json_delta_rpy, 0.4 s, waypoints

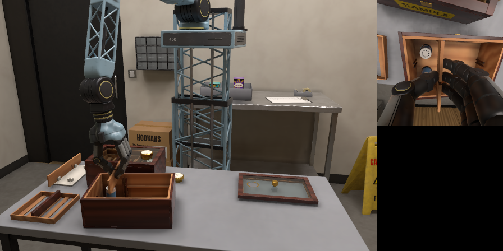R 722 -42 959, -4 13 -99, -33 93 14, 0, tips 0 -13 176, 30 10 178, 0 10 178, -30 11 178. Base. Camera 1521 530 1394, -90 -34 -28, -35 94 0

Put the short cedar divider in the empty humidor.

{"arm": {"position": {"x": -2.2, "y": 8.0, "z": -2.1}, "rotation": {"roll": 0.2, "pitch": -3.5, "yaw": 0.0}, "thumb": {"thumb_x": 0.0, "thumb_y": 23.7, "thumb_z": -12.1}, "index": {"index_x": 0.0, "index_y": -13.8, "index_z": -5.9}, "middle": {"middle_x": 0.0, "middle_y": -12.8, "middle_z": -5.1}, "ring": {"ring_x": 0.0, "ring_y": -13.2, "ring_z": -5.6}}}
